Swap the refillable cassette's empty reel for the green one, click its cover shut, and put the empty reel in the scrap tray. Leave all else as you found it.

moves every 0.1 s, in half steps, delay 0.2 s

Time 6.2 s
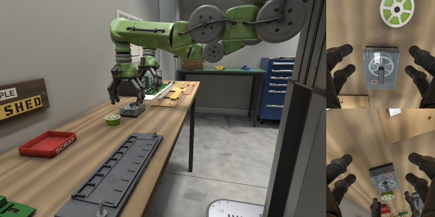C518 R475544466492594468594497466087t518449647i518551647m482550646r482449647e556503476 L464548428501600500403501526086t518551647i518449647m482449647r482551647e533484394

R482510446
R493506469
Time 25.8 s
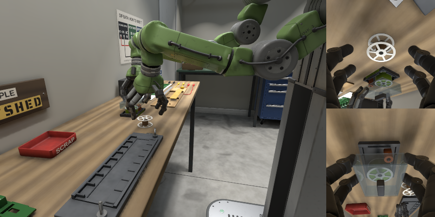C518 R469553449493594467597499476067t518458646i518541646m482541646r482458646e550503469 L484551406485593532409500458083t519550646i518450646m482450646r482549646e569507374

R502506499501502502500 L498518508t500493500i500506500m500506500r500494500
R501516497 L493536516t500487500i500511500m500512500r500488500
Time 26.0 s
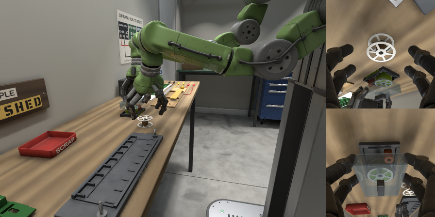C518 R469553449493594467597499476067t518458646i518541646m482541646r482458646e550503469 L484551406485593532409500458083t519550646i518450646m482450646r482549646e569507374

R501520497499502503500 L491542517i500512500m500513500r500487500
R502518499 L494534513t500491500i500512500m500512500r500488500
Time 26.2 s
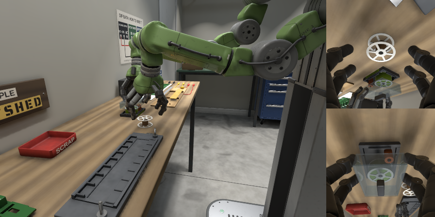C518 R469554449492594468597500475067t518458646i518541646m482541646r482458646e550504469 L484554407485593532409500458077t519546646i518453646m482453646r482547646e568508374

R503516501 L498520508t500490500i500512500m500512500r500488500
R503512501 Lt500489500i500512500m500512500r500488500
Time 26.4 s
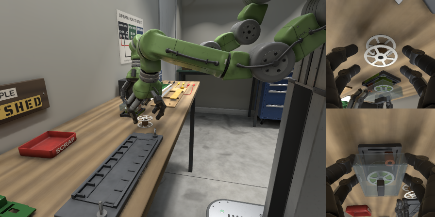C518 R468556448491594468597500474067t518458646i518541646m482541646r482458646e551505469 L482559409485593532409500458058t519537646i518463647m482463646r482536646e567509375

R503510501502500499500 Li500508500m500507500r500493500
R504510500 Lt500496499i500508498m500506499r500494499
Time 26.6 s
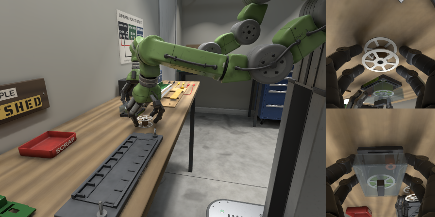C518 R468558449491594467597500474067t518458646i518541646m482541646r482458646e551505469 L482560409485593532409500458048t519532646i518467647m482468646r482531646e567509375

R503514501503500498500 Lt500490497i500518495m500513496r500488496
R503522501505500497500 Lt500485495i500525492m500519493r500482493
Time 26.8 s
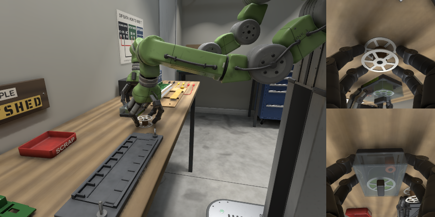C518 R468558449491594468597500474067t518458646i518541646m482541646r482458646e551505469 L482560409485593532409500458047t519530647i518468647m482472646r482527646e567509375

R504528500506500499500 Li500523493m500516495
R504532500505500497500 L500498500m500514496r500485496
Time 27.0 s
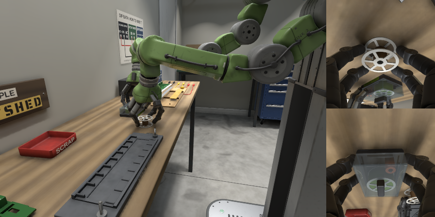C518 R468559449491595469597500474067t518459646i518541646m482541646r482459646e550505469 L482560409485593532409500458045t519530646i518470646m482476645r482524645e567509375

R504534500505500497500t500537489r500556476 L498488501r500486496
R504530500 L498474501
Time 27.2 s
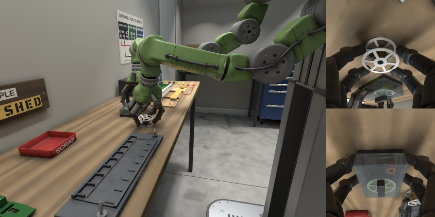C518 R468559448491595470597501474067t518459646i518541646m482541646r482459646e550505469 L483560409484593532409500458044t519530646i518470646m482476645r482524645e567509375

R505518501501500497500t500536490i500445478m500445479r500555478 L496458500
R505504501496500498500 L496450500
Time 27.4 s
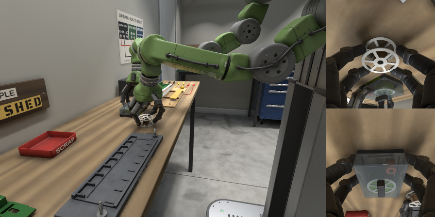C518 R468559448491595471597501474067t518459646i518541646m482541646r482459646e550505468 L483558409484593532409500458044t519530646i518470646m482476645r482524645e567509375

R505494501496500500500 L497450502
R505486501 L501458502
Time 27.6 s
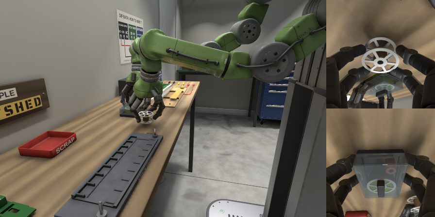C518 R468559449492595469597500474067t518458646i518541646m482541646r482459646e550505469 L482552409484593532410500457044t519530646i518470646m482476645r482524645e567507375

R504484500t500536489i500445477m500445477r500555477 L504474500
L506488499
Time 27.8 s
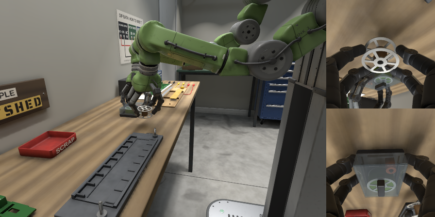C518 R468559449492594468597500474067t518458646i518541646m482541646r482459646e551505469 L482549409485593532410500457044t519530646i518470646m482476645r482524645e566506375

hold
Rt500537489i500445476m500444476r500556476
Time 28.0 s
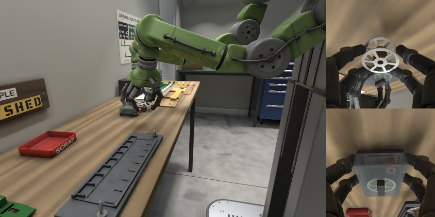C518 R468557449492594468597500474067t518458646i518541646m482541646r482459646e551505469 L482546409485593532409500457044t519530646i518470646m482476645r482524645e566506375

hold
hold
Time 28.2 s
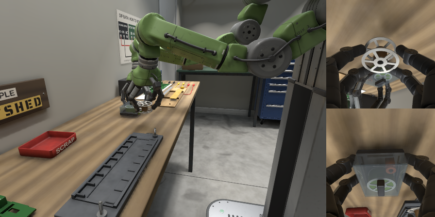C518 R469557448491594468597500474067t518458646i518541646m482541646r482459646e551505469 L482546409485593532409500457044t519530646i518470646m482476645r482524645e566506375

L501500502
hold
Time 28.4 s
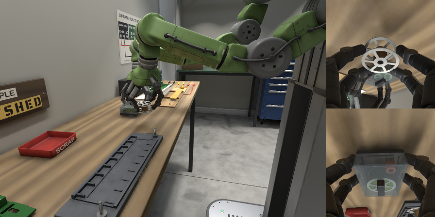C518 R468557448492594468597500474067t518458646i518541646m482541646r482459646e551505469 L482546409485593532409500458044t519530646i518470646m482476645r482524645e566506375

L503500501
hold
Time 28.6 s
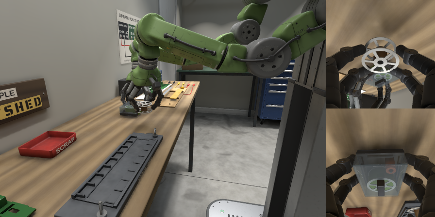C518 R468557449492594468597500474067t518458646i518541646m482541646r482459646e551505469 L482547409485593532409500458044t519530646i518470646m482476645r482524645e566506375

R500498500
hold
R501502502t500520497i500469493m500469493r500532493 L493500495500494500500
